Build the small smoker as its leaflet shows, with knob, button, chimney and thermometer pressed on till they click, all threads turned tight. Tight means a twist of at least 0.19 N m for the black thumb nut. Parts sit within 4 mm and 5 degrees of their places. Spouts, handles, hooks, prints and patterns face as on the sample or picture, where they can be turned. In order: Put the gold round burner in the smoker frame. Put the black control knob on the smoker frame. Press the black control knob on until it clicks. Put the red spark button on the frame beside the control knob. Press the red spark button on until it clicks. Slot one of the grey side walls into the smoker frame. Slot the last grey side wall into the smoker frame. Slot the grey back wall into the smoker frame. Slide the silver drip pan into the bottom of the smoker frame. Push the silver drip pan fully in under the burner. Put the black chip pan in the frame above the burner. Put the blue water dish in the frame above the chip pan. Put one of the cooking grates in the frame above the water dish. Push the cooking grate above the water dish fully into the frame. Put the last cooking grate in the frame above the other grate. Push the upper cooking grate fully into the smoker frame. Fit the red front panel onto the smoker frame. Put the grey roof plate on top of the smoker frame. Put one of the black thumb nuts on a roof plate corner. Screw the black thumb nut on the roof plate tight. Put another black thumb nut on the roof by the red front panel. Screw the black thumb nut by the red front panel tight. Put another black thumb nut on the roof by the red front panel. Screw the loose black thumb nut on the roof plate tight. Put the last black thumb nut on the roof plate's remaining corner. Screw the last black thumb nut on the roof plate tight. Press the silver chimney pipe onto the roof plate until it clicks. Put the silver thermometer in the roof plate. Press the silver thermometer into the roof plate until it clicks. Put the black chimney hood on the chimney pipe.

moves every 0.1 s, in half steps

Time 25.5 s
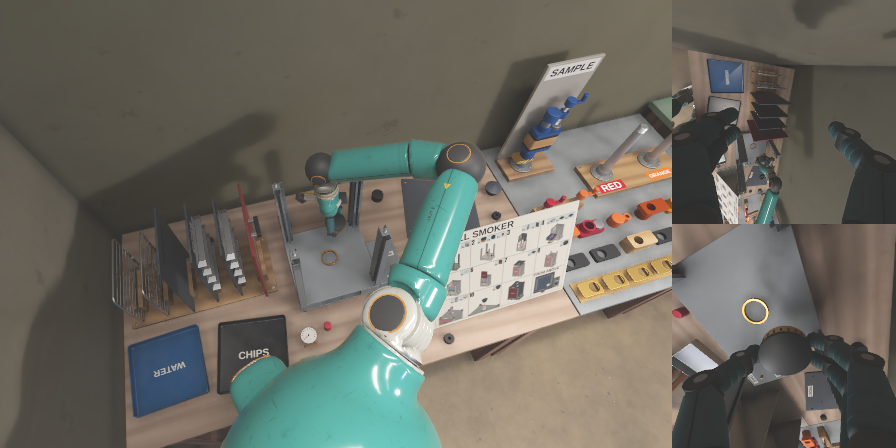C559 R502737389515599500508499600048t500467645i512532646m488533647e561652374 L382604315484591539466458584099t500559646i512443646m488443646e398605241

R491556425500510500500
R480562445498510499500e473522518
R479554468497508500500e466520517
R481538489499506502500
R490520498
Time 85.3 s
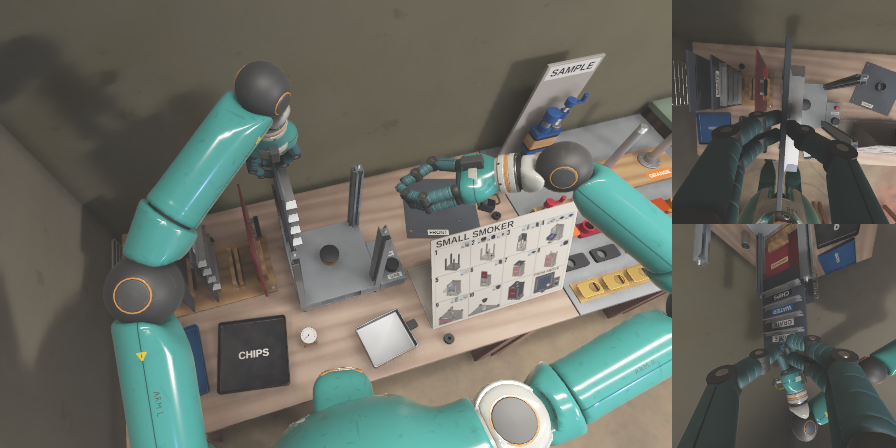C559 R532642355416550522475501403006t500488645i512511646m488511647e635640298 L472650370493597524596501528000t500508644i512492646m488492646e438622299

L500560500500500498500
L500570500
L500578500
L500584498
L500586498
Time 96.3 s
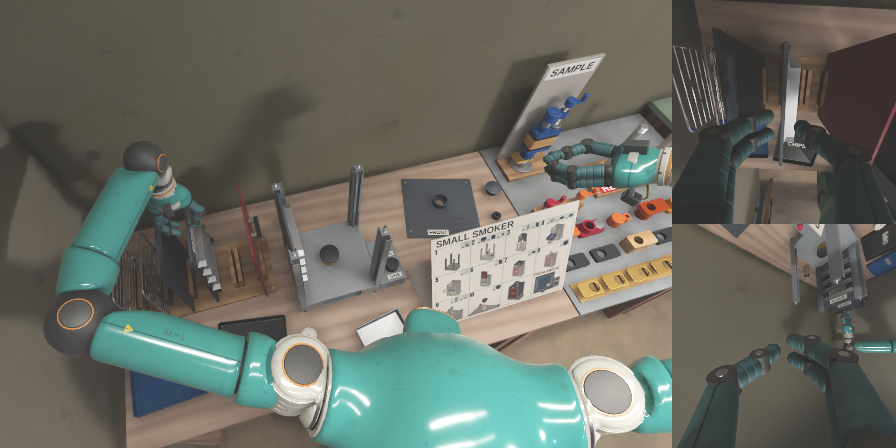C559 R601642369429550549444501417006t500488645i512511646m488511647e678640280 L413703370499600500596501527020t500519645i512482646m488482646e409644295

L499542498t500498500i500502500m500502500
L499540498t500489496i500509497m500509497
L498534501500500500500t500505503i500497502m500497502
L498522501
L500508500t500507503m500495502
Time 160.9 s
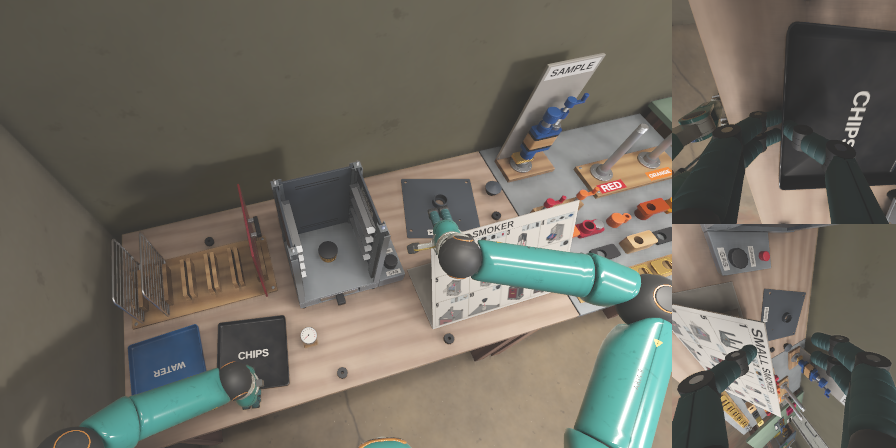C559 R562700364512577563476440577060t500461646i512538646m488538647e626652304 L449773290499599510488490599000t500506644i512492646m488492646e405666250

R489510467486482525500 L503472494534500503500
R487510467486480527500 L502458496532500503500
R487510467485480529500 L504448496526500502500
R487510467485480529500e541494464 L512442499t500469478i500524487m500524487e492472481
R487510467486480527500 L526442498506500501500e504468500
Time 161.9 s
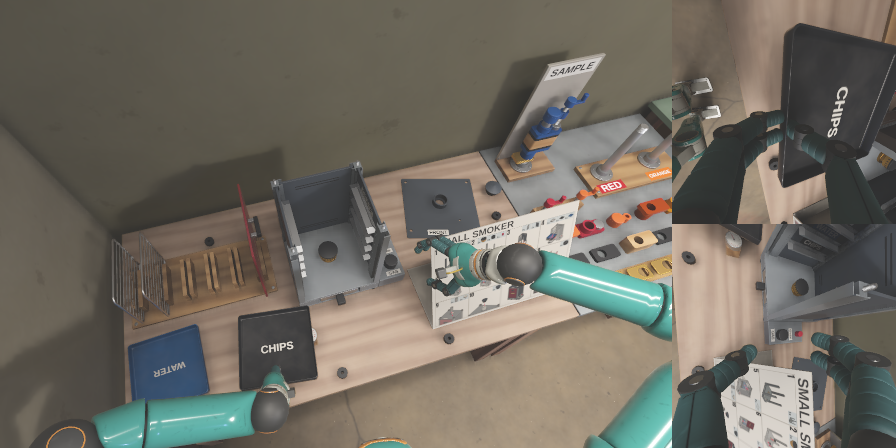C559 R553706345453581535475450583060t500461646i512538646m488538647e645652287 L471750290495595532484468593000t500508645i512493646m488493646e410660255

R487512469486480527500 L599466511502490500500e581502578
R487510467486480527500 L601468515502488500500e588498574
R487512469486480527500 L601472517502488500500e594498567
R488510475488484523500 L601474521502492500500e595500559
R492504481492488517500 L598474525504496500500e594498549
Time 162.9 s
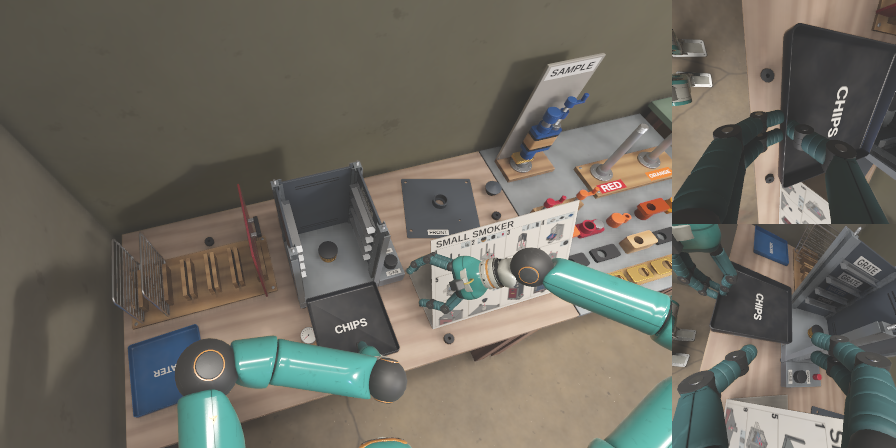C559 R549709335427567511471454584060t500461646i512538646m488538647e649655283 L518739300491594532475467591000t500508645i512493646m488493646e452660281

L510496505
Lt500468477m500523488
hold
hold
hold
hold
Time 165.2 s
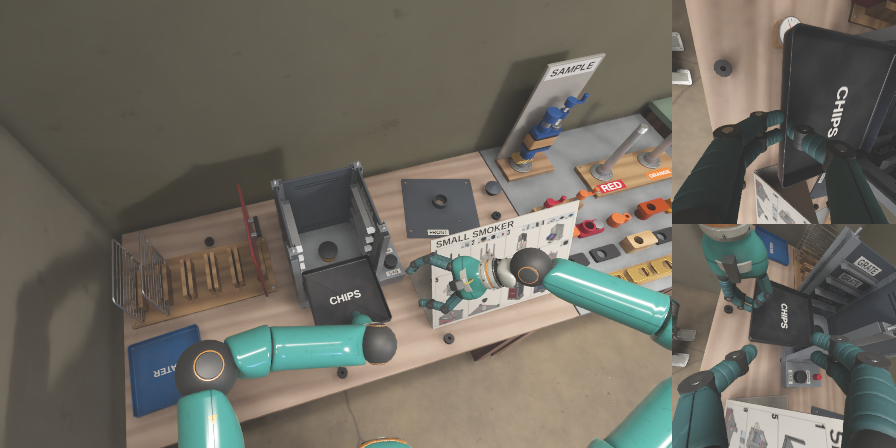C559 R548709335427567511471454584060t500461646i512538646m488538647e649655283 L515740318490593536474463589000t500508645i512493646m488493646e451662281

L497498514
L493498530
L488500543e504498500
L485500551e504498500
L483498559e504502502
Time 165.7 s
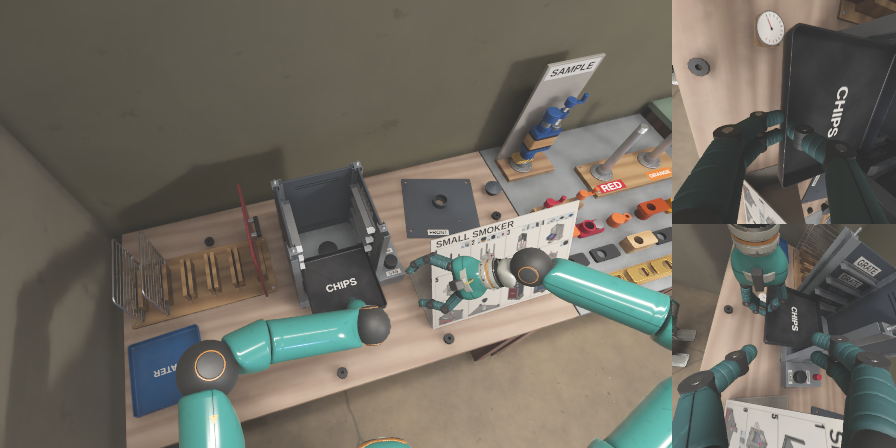C559 R548709335427567511471454584060t500461646i512538646m488538647e649655283 L512740328490593536474463589000t500508645i512493646m488493646e451662281

L482498563e506508503
L482498565e510510503
L482496567e514508503
L482500563
L480500562
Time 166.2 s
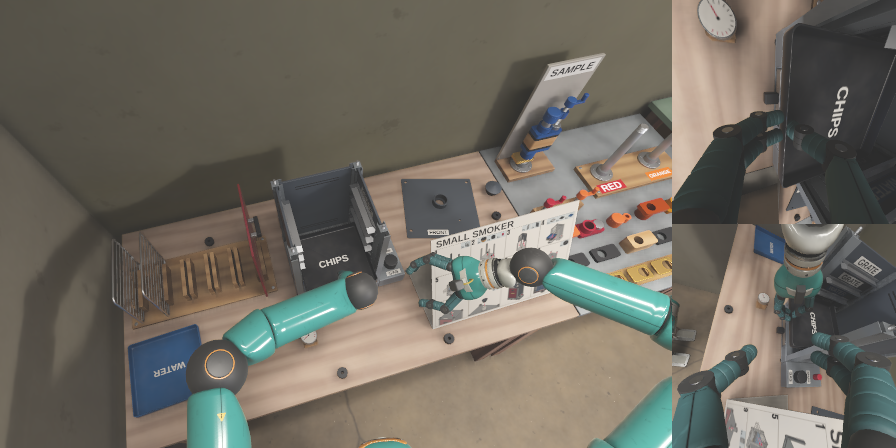C559 R548709335427567511471455584060t500461646i512538646m488538647e649655283 L507740346490593536474463589000t500508645i512493646m488493646e454665282

L485498551
L489498535
R500500498 L494498520
L499498508
L500498502504500502500
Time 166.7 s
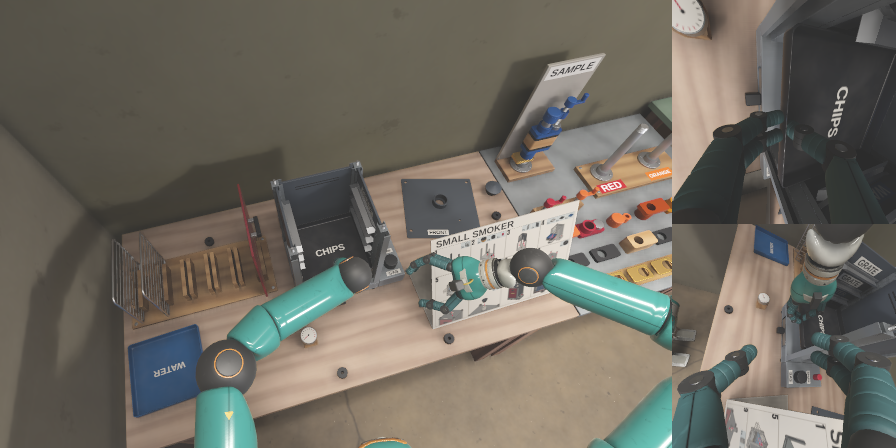C559 R548709335427567511471454584060t500461646i512538646m488538647e649655283 L505741353491593536474463589000t500508645i512493646m488493646e457667282

hold
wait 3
R500500500
hold
L500496502
hold
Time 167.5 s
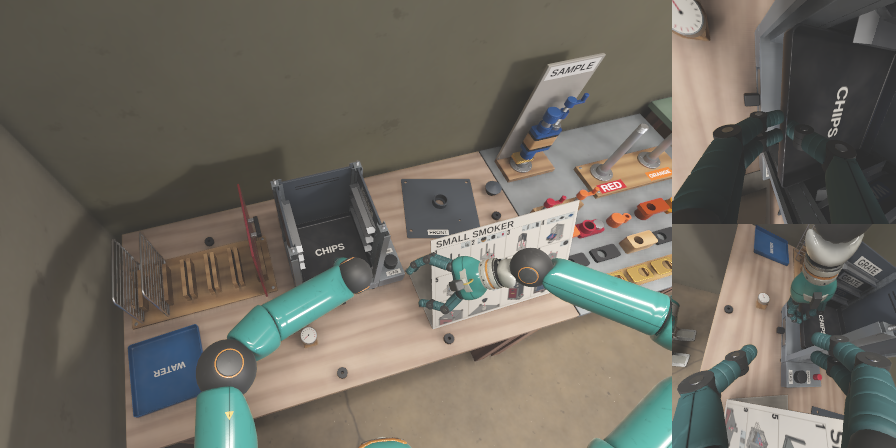C559 R548709335427567511471454584060t500461646i512538646m488538647e649655283 L505740353490592537474462589000t500508645i512493646m488493646e457667282

L502498500
Lt500467475i500522489m500522489
hold
hold
L497498506500500500500
L493498511
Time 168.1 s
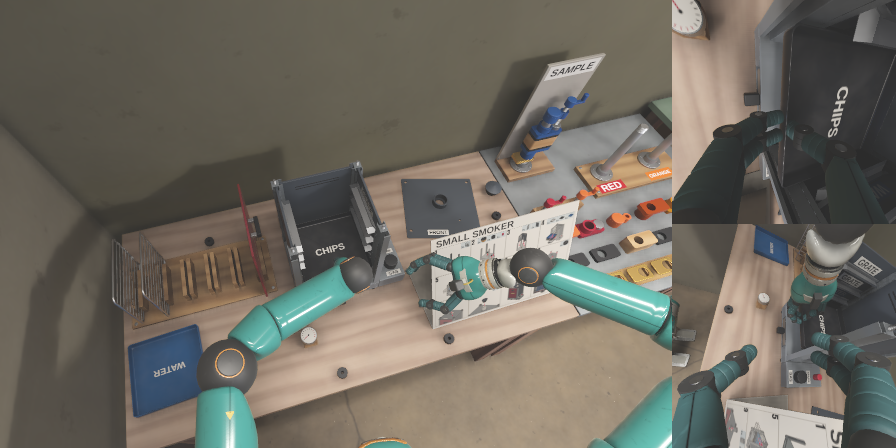C559 R548709335427567511471454584060t500461646i512538646m488538647e649655283 L505740353490593537474462589000t500507645i512493646m488493646e458667283

L495500510
L497504508500500500500t500474482i500517492m500517492
Lt500490495i500506498m500506498
Lt500501500i500499500m500499500
Lt500502500i500498500m500498500
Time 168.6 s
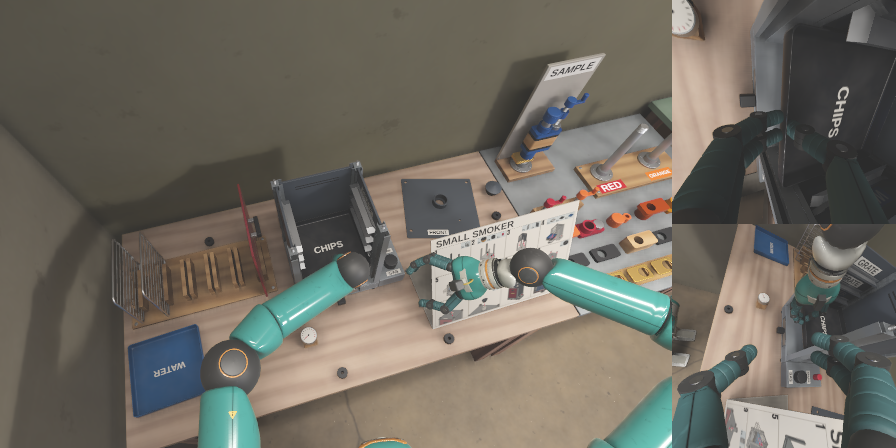C559 R548709335427567511471454584060t500461646i512538646m488538647e649655283 L504741355490593535474463589000t500509646i512492646m488492646e459668283

Lt500502500i500497500m500497500
Lt500503500i500496500m500496500
Lt500505499i500496500m500495500
Lt500504500m500497500
hold
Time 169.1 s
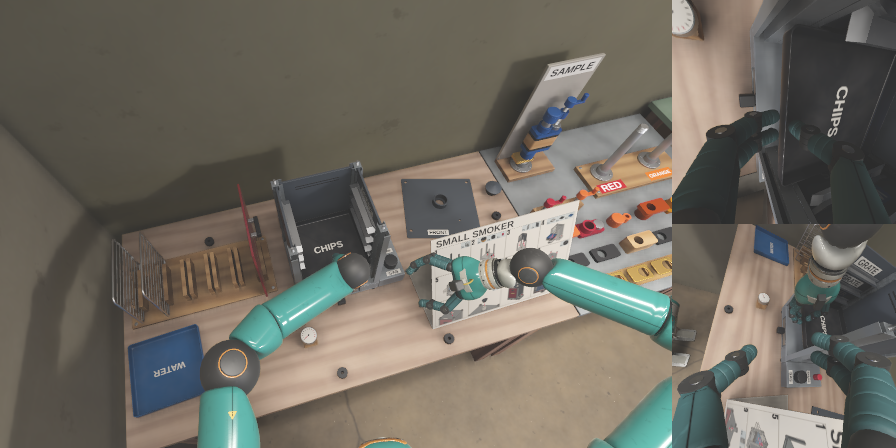C559 R548709335427567511471454584060t500461646i512538646m488538647e649655283 L504741355490593536474463589011t500515645i512487646m488486646e458668283

hold
L500498500
L500482498
L501464494
L506456482
L509458467t500504500i500495500m500495500
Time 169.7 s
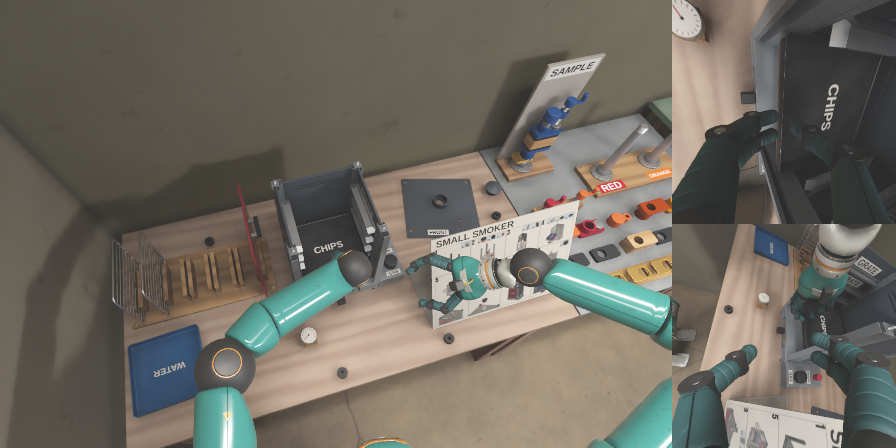C559 R548709335427567511471454584060t500461646i512538646m488538647e649655283 L504736354490593536474463589012t500515646i512486646m488486646e457664282

L511450463t500513500i500487500m500487500
L509440467t500520500i500480500m500479500
L508424481t500525500i500475500m500475500
L503410494t500524500i500475500m500475500
L500404500
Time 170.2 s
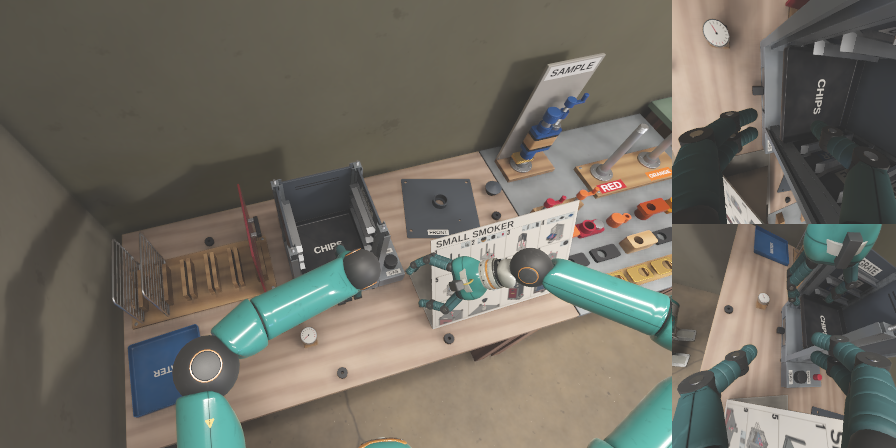C559 R548709335427567511471454584060t500461646i512538646m488538647e649655283 L507717346490593536474462589066t500543646i512459647m488459647e453653280

L500410502
L500430500
L500452500
L498476502
L500490502
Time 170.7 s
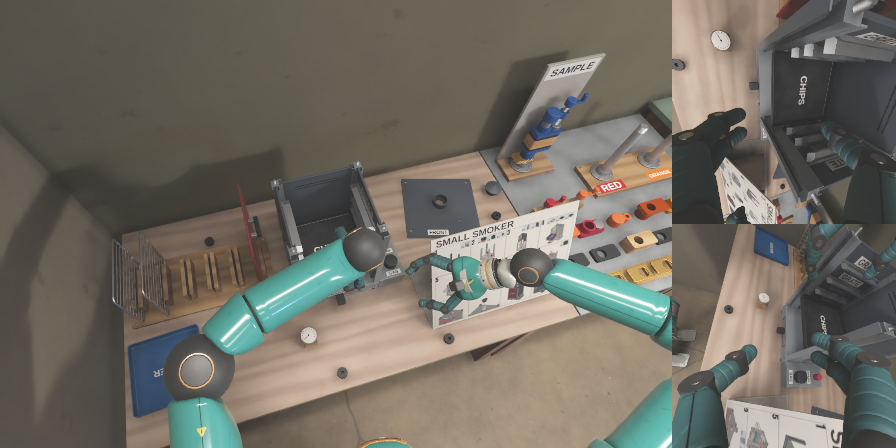C559 R548709335427567511471454584060t500461646i512538646m488538647e649655283 L506701347490593536474463589083t500551646i512450647m488450646e454645279

L500498500
hold
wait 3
L500500500
B500500497
B500501494
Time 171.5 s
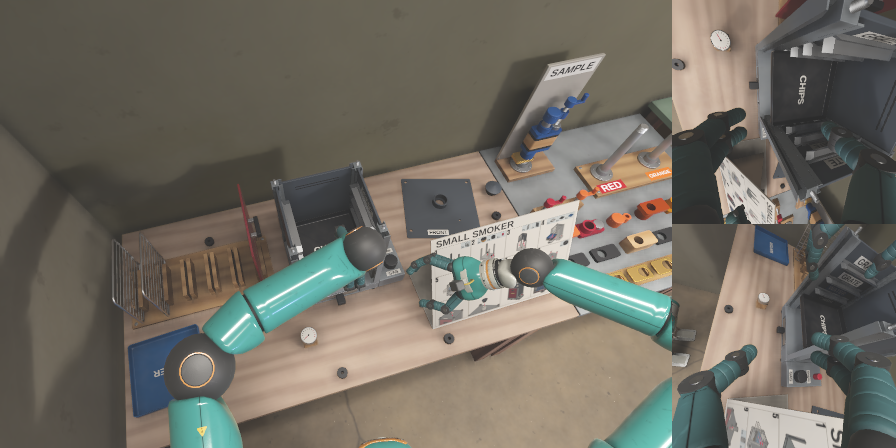C559 R549709335427567511471454584060t500461646i512538646m488538647e650655283 L507700347490593536474463589083t500551646i512450647m488450646e454645279

B499501491
B499502488
B499502486
B500502484
B499502484
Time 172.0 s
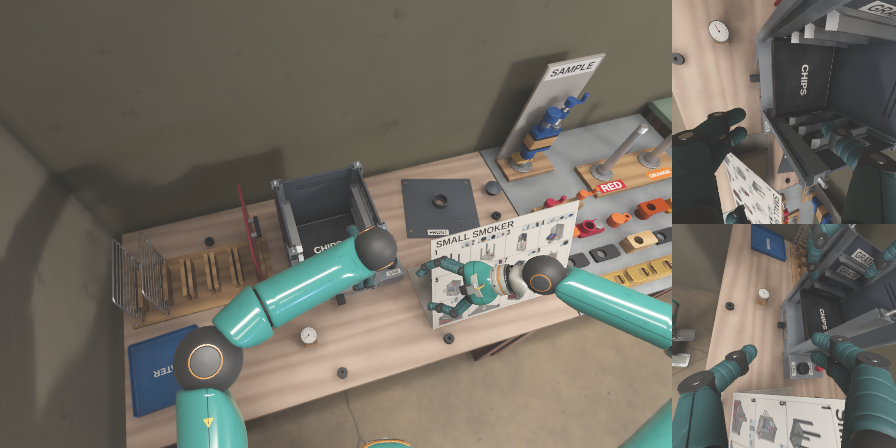C559 R554709333428567515476454586060t500461646i512538646m488538647e652655277 L513700347492593536479463590083t500551646i512450647m488450646e456645282

B499502484
B499502484
B500502485
B500502487
B499501489
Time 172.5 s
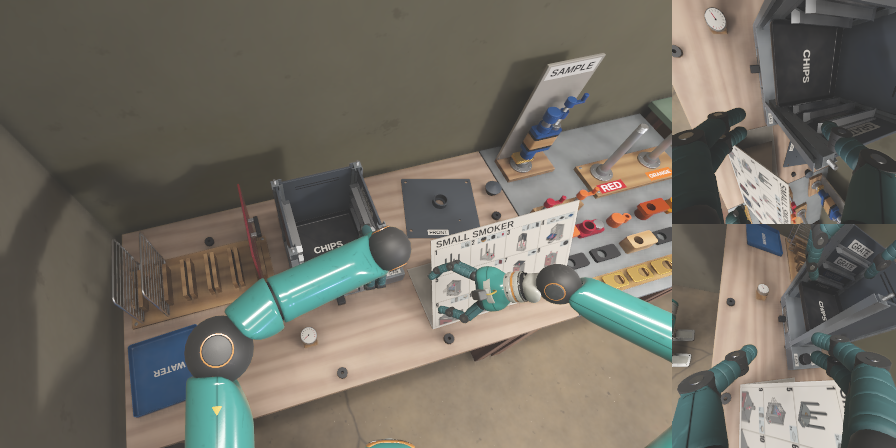C559 R560709331429567519480454587060t500461646i512538646m488538647e655655269 L520700347494593537484463591083t500551646i512450647m488450646e460645285

B499501491
B500501494
hold
hold
hold
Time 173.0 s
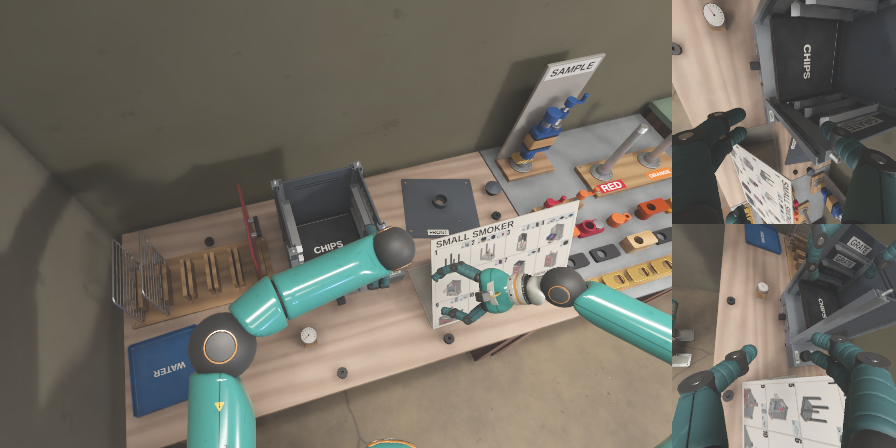C559 R561709330429567520482454587060t500461646i512538646m488538647e655655267 L521700347494593537485463592083t500551646i512450647m488450646e461645286

B500500499
B499500497
B499500497
B500500497
B500501496
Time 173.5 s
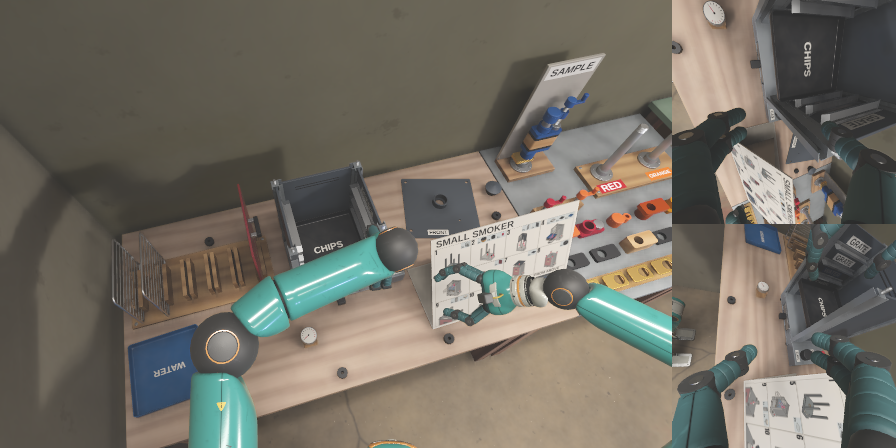C559 R563709330429567521482454587060t500461646i512538646m488538647e656655265 L523700347495593537486463592083t500551646i512450647m488450646e461645287

B500501495
B500501495
B500500495
B500501494
B499501494
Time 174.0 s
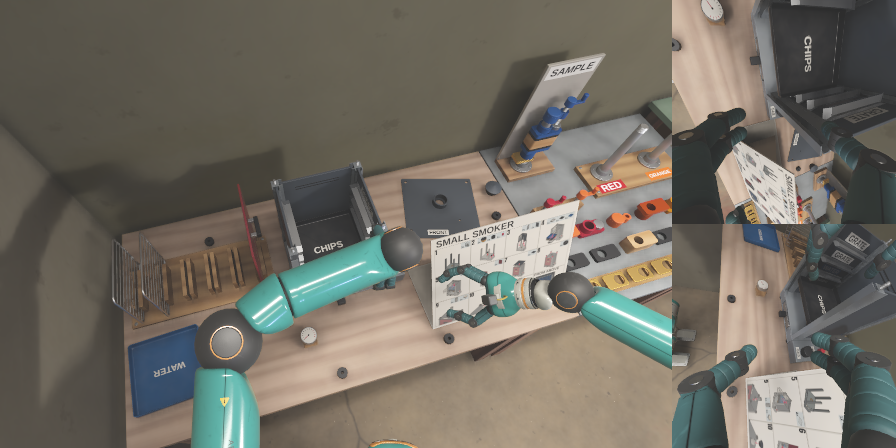C559 R565709329429567522484454588060t500461646i512538646m488538647e657655263 L525700347495593537488463592083t500551646i512450647m488450646e462645288

B499501493
B500501493
B500501492
B500501492
B499501492
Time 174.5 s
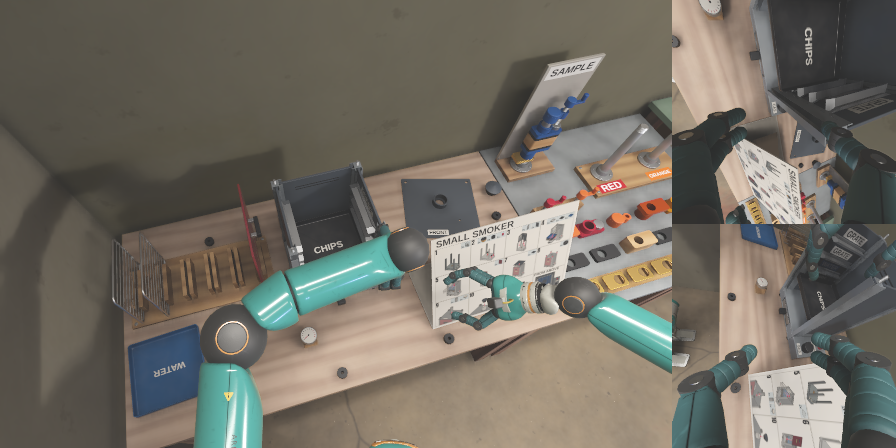C559 R568709328430567524487454588060t500461646i512538646m488538647e657655259 L528700347496593537490463592083t500551646i512450647m488450646e464645289

B499501492
B500501491
B500501491
L512500499500504498500 B500501491
Lt500499499 B499501491
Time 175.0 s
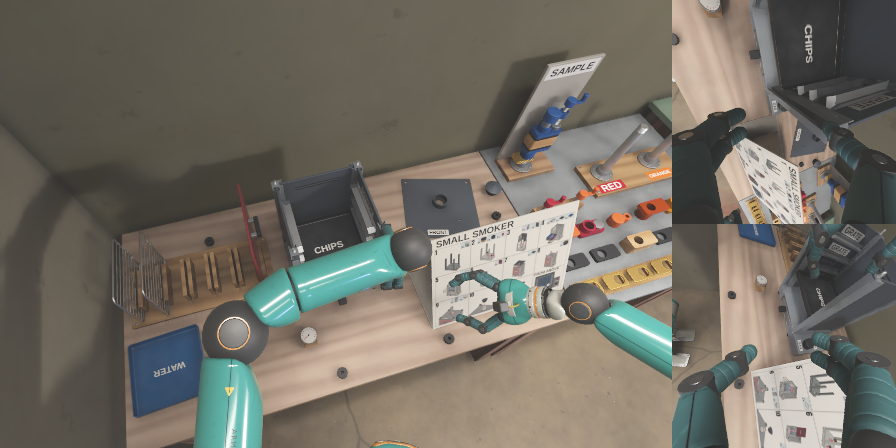C559 R570709326431567526489454588060t500461646i512538646m488538647e658655255 L530700347497593537491463592085t500552646i512450647m488450646e465645291

B499501490
Lt500497500 B499501490
B500501491
Lt500494500 B500501491
Lt500493500 B500501491
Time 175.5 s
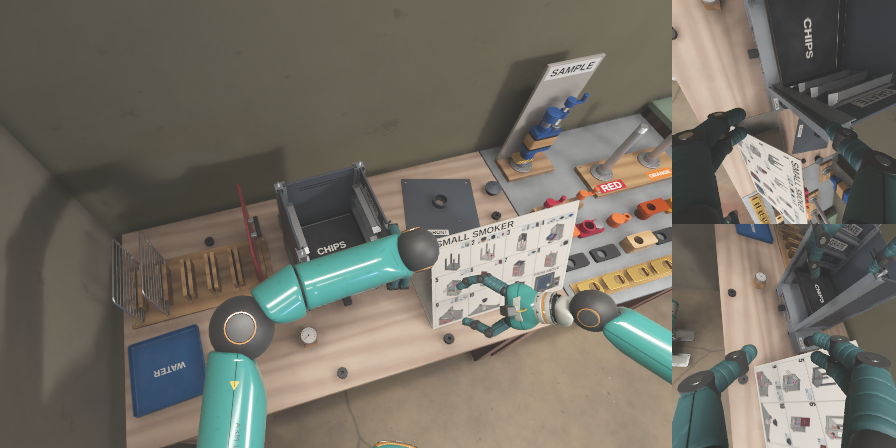C559 R574709324432567529492454589060t500461646i512538646m488538647e659655250 L533700347498593537493463593088t500555645i512450647m488450646e467645293

Lt500492500 B499501491
B499501491
Lt500490501 B499501491
Lt500489501 B500501492
Lt500488501 B500501493
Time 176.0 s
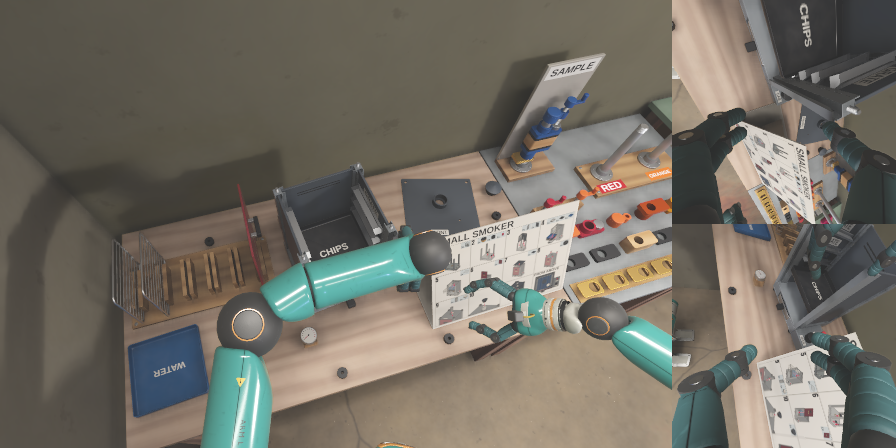C559 R577709322433567531495454589060t500461646i512538646m488538647e660655245 L539699345501593538497462593085t500552645i512450647m488450646e470644294

B500501493
Lt500502500 B500501494
Lt500505500 B500501494
Lt500505500 B499501495
Lt500503500 B499501495
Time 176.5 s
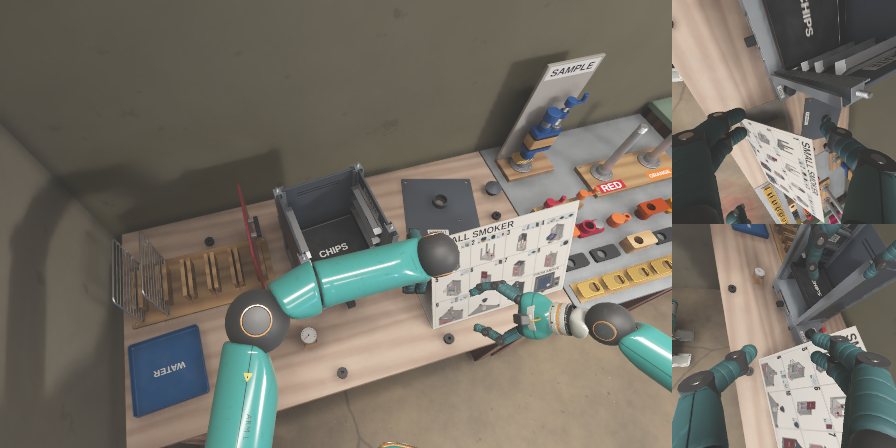C559 R580709321434567533497454589060t500461646i512538646m488538647e661655241 L543700344502593537502463593082t500550646i512450647m488450646e472645295

B500501495
B500501495
B500500496
B500500497
B500500497
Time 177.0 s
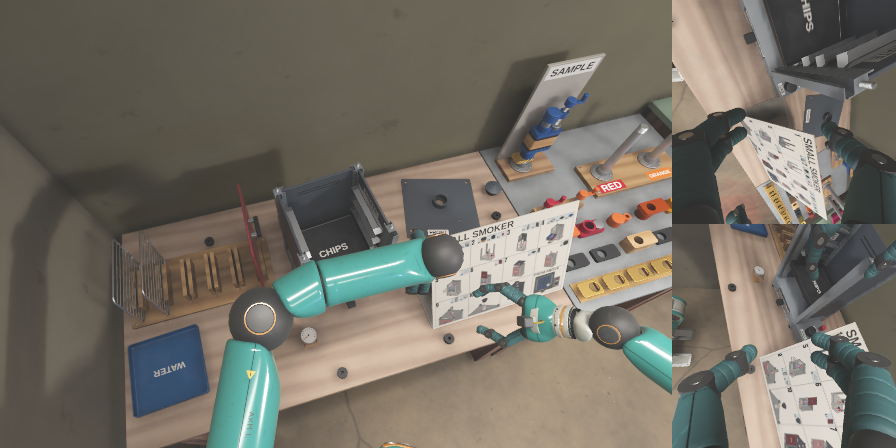C559 R581709320434567534499454589060t500461646i512538646m488538647e661655239 L545700344502593537503463593083t500551646i512450647m488450646e473645296

hold
B500500498
hold
B500501498
B499502489
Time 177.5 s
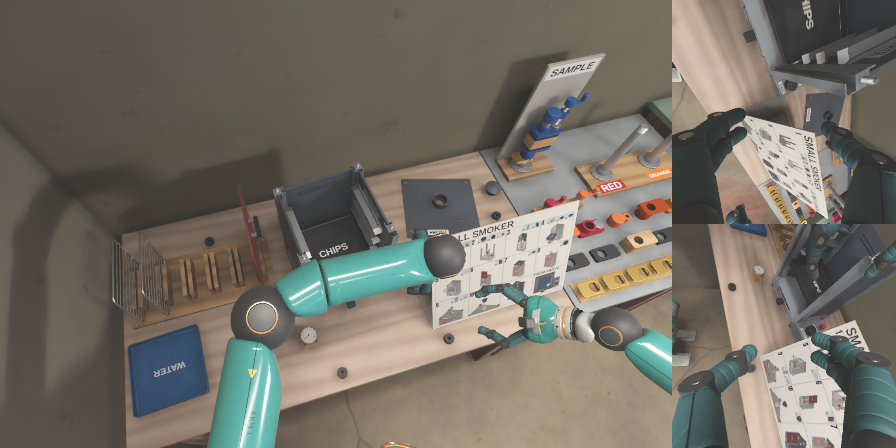C559 R582709319434567534499454589060t500461646i512538646m488538647e661655238 L546700344502593537504463593083t500551646i512450647m488450646e474645297

B498503474
B498505462
B499505462
B499503475
hold
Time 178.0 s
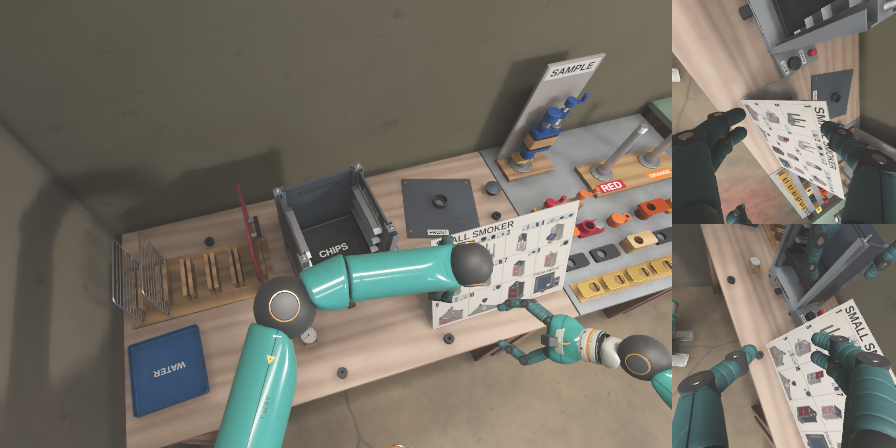C559 R592709312439567541509454588060t500461646i512538646m488538647e661655223 L559700340507593537514463592083t500551646i512450647m488450646e482645301

hold
hold
hold
hold
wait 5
L481506494499508503500
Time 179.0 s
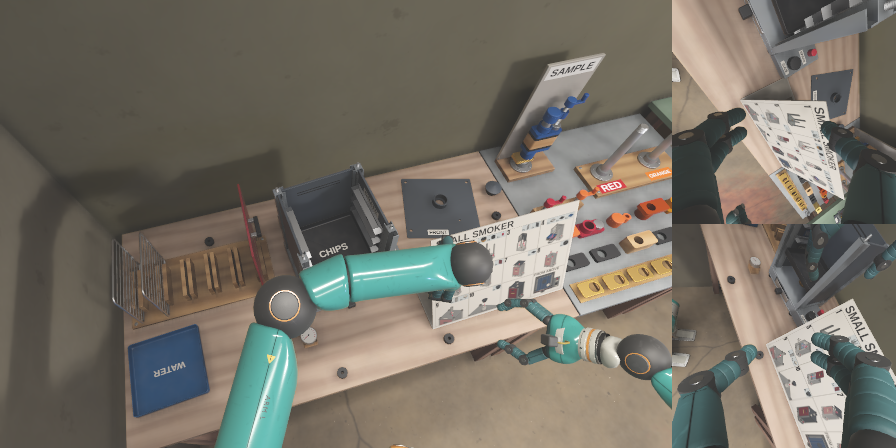C559 R591709312438567541509454589060t500461646i512538646m488538647e661655223 L558700340507593537514463592083t500551646i512450647m488450646e482645301

L459514487498516507500
L436520482497526510500
L424524478498532511500
L417528476497534514500
L417528476497536514500
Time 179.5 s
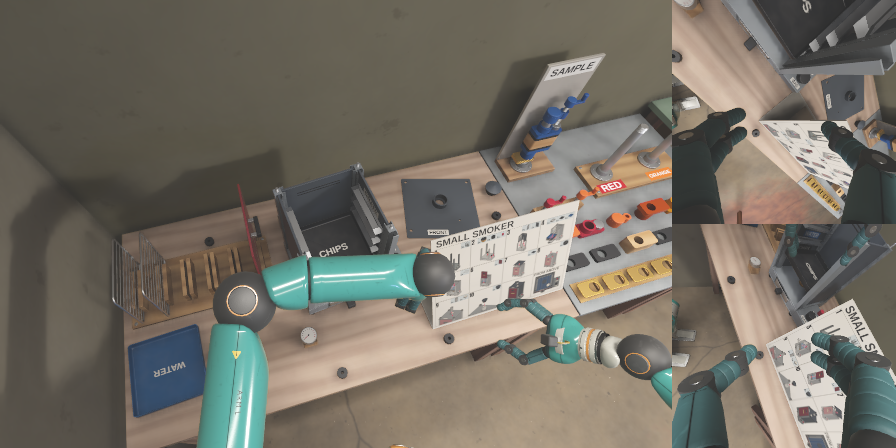C559 R591709312438567541509454589060t500461646i512538646m488538647e661655223 L542706335506594534538466586083t500551646i512450647m488450646e464646303

L415530477496536512500
L416530479496536512500
L416530479496534512500
L416530479496534512500
L417530481496536512500
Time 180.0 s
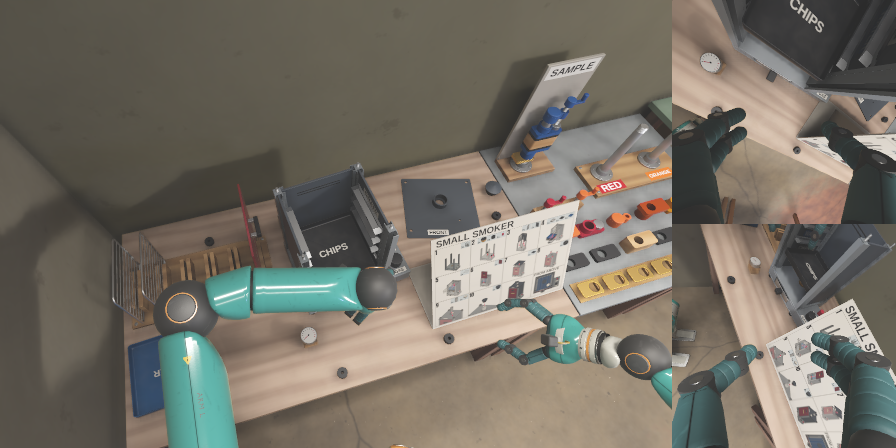C559 R591709312438567541509454589060t500461646i512538646m488538647e661655223 L519714330507595529568474569083t500551646i512450647m488450646e442648300

L417530481496536512500e427504473
L417530483495536510500e429502468
L416530483495536510500
L417530483497536510500
L417532483497536510500
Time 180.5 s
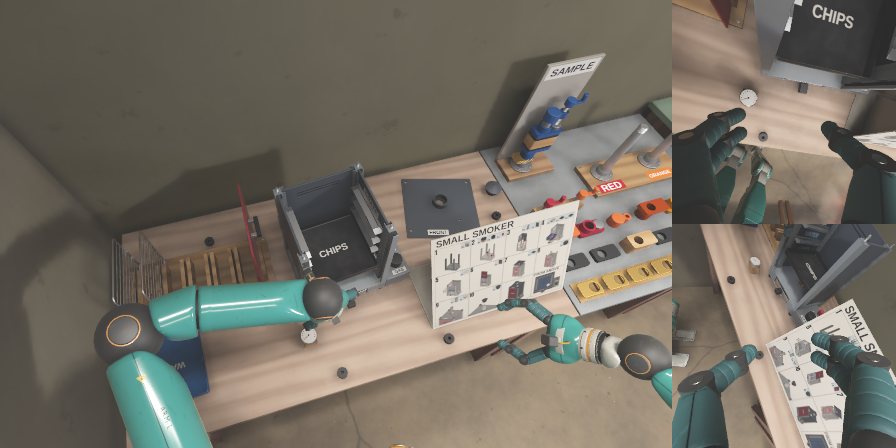C559 R591709312438567541509454589060t500461646i512538646m488538647e661655223 L497722325506597524589484543083t500551646i512450647m488450646e422650291

L416530483497536510500
L416528483495538510500
L416528485495538510500
L416528485496536508500
L416528485496536508500e456496448
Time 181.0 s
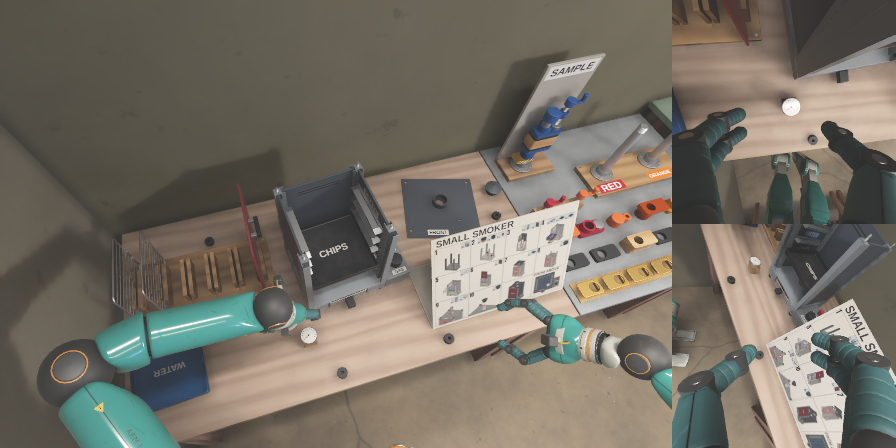C559 R591709312438567541509454589060t500461646i512538646m488538647e661655223 L474730321506598519599492511083t500551646i512450647m488450646e406652277

L417528487496538508500
L417528487496538508500
L415528488496538508500
L415528488494538506500
L416528490494536506500
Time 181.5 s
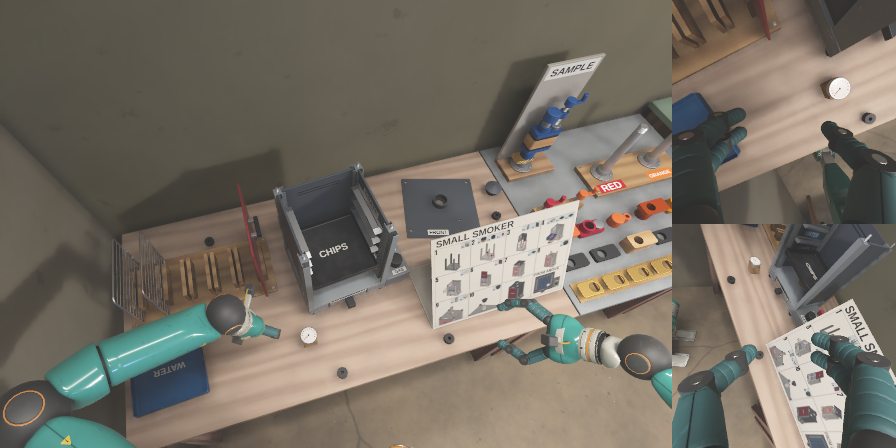C559 R591709312438567541509454589060t500461646i512538646m488538647e661655223 L451737317505599514597498476083t500551646i512450647m488450646e396651263

L416526492496536506500
L416526492496538506500
L416528492496538506500
L415528494495538504500
L415526494495538504500
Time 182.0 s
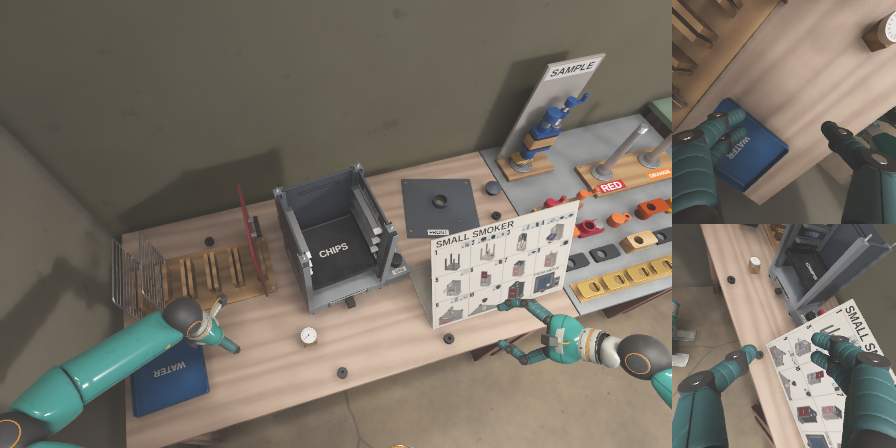C559 R591709312438567541509454589060t500461646i512538646m488538647e661655223 L429745315504600508584501445083t500551646i512450647m488450646e392651254

L416526496495538504500
L416528496495538504500
L416528498495540504500
L417528500495540504500
L416528502494538502500
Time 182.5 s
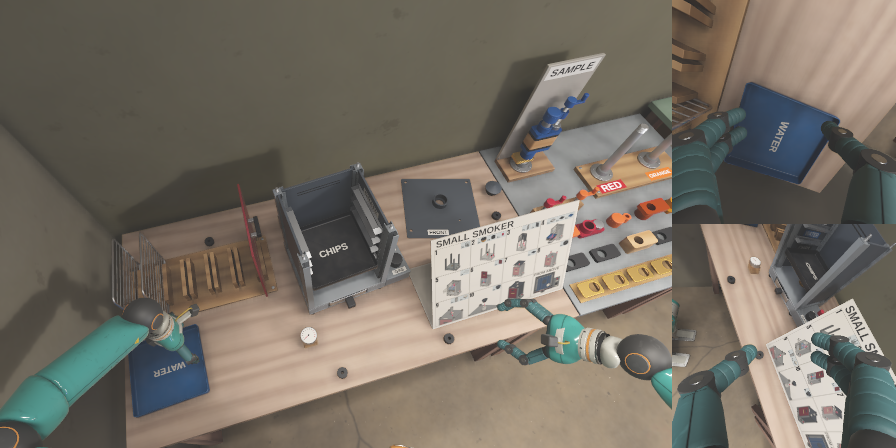C559 R591709312438567541509454589060t500461646i512538646m488538647e661655223 L406752314503600502559500420083t500551646i512450647m488450646e391653252

L416530502494538502500e502510516
L420528503494536502500
L438520505496530501500
L456518501496520501500
L475508502498512501500
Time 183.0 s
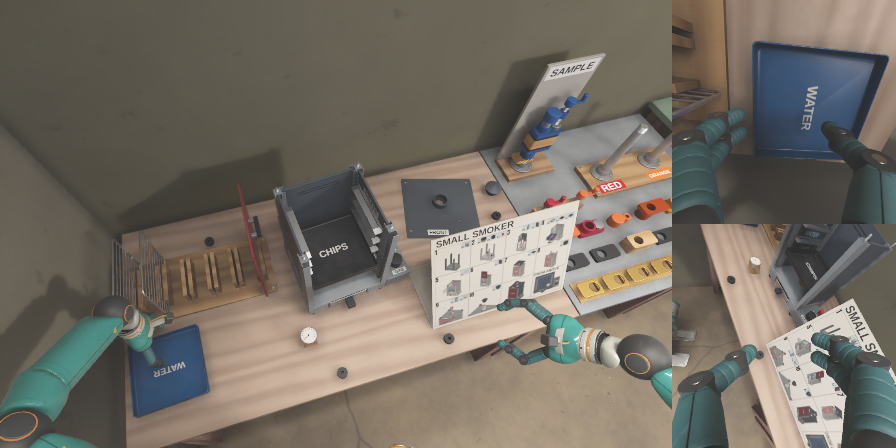C559 R591709312438567541509454589060t500461646i512538646m488538647e661655223 L388759315502600497535497406083t500551646i512450647m488450646e392657256

L490502501
hold
hold
hold
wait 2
L501520504
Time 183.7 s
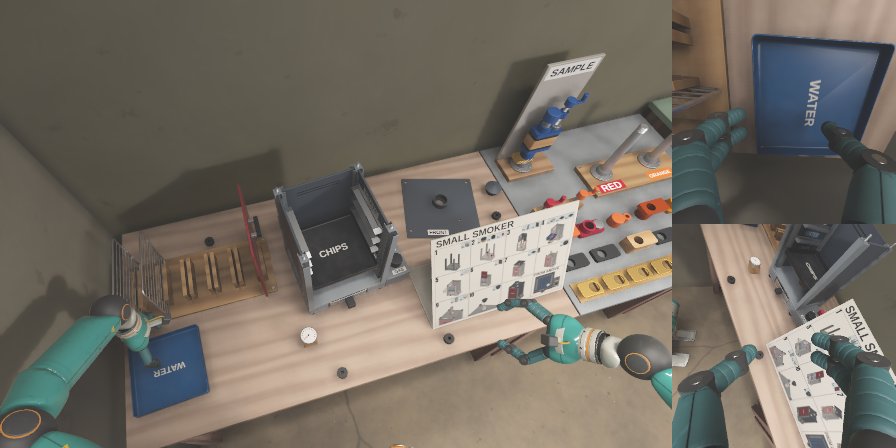C559 R591709312438567541509454589060t500461646i512538646m488538647e661655223 L386759315502600497533497406083t500551646i512450647m488450646e392657256

L503542508
L503552508
L500548506503500501500
L501542502
L500536500
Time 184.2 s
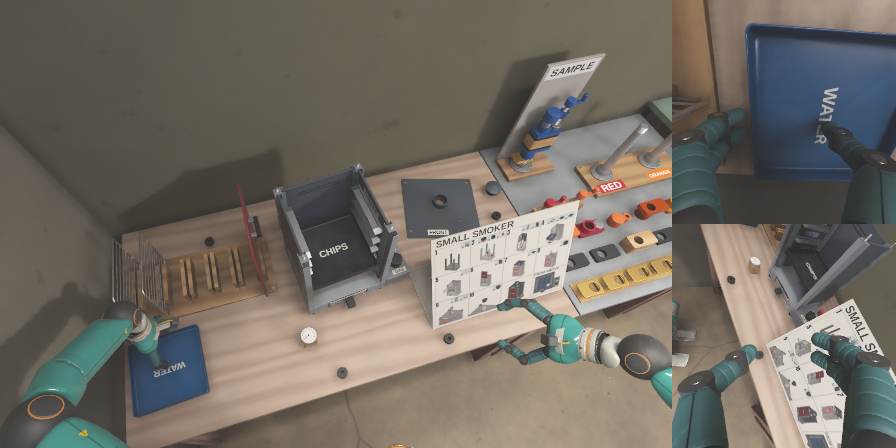C559 R591709312438567541509454589060t500461646i512538646m488538647e661655223 L387772317501600498533497406083t500551646i512450647m488450646e393664261

L500522500
L500508500
hold
Lt500495500i500504500m500505500
Lt500488500i500512500m500513500
Li500512500
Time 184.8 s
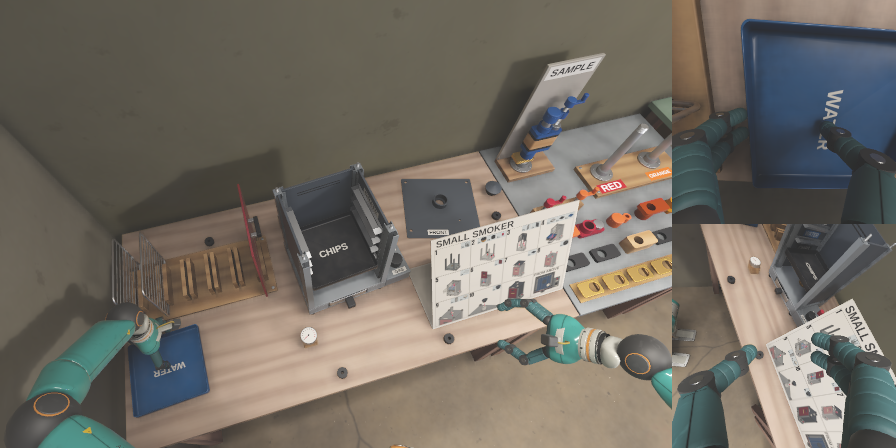C559 R591709312438567541509454589060t500461646i512538646m488538647e661655223 L387774317501600498533498406074t500546646i512455647m488455646e394666262

Lt500492500i500512500m500507500
Lt500494500i500497500m500497500
Lt500489500i500494500m500495500
Lt500488500
Lt500488500
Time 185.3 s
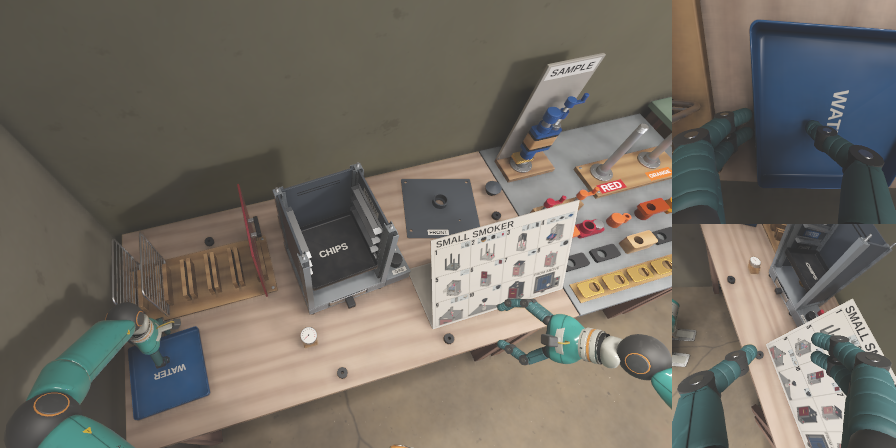C559 R591709312438567541509454589060t500461646i512538646m488538647e661655223 L387774317501600498533498406057t500530646i512457647m488457647e394666262

Lt500487500
Lt500493500i500501500m500501500
Lt500492497i500510500m500510500
Lt500496500i500503500m500503500
Lt500496500i500509500m500510500
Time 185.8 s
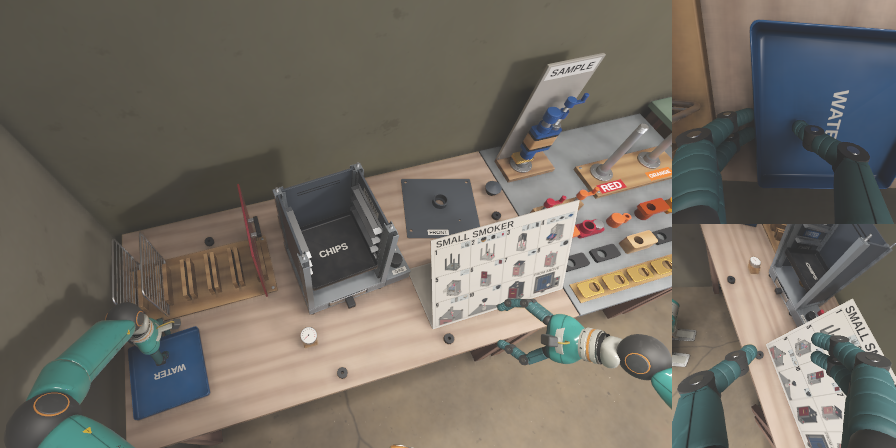C559 R591709312438567541509454589060t500461646i512538646m488538647e661655223 L387773317501600498533498406038t500517644i512461647m488461647e394665262

Li500512500m500512500
Li500512500m500503500
Lt500492497i500505499m500505499
Lt500480490i500512496m500513496
Lt500471482i500521493m500524493
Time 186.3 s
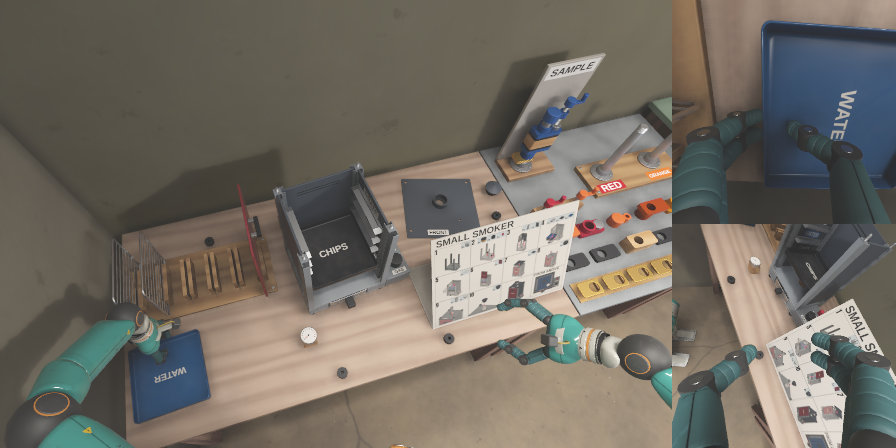C559 R591709312438567541509454589060t500461646i512538646m488538647e661655223 L387773317501600498533498406018t500507642i512472646m488471646e394666262

Lt500477485i500520493
Lt500483491i500518494m500519494
Lt500489496i500517494
Lt500488495i500518493m500519493
Lt500489495i500518493m500519493
